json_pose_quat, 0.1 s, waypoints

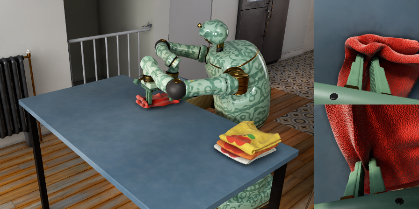R 436 8 825, 5 2 -100, 37 -93 0, 10. L 557 50 827, 1 -1 -100, 37 -93 1, 12. Base. Camera 672 1763 1553, -8 -91 -40, -100 9 0
{"right": {"position": [0.436, 0.008, 0.825], "rotation": [0.004, -0.982, -0.188, -0.027], "gripper": 0.010}, "left": {"position": [0.557, 0.050, 0.827], "rotation": [0.004, 0.982, 0.187, 0.004], "gripper": 0.012}, "base": [0.000, 0.000, 0.000]}

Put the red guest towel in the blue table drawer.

{"right": {"position": [0.439, 0.005, 0.842], "rotation": [-0.001, -0.983, -0.184, -0.024], "gripper": 0.006}, "left": {"position": [0.559, 0.048, 0.843], "rotation": [0.003, 0.982, 0.191, 0.002], "gripper": 0.007}}
